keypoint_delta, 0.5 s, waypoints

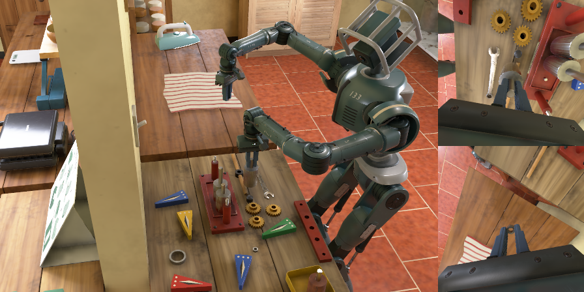R 43 1049 1831, 0 100 0, -61 0 -79, 16. L 132 1128 1465, 0 100 0, -98 0 -18, 16. Base. Camera 1269, 0 58 81, 100 -1 0

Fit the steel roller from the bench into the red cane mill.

R501500501490500486509500512 L388498492513499501483499495 B500500500
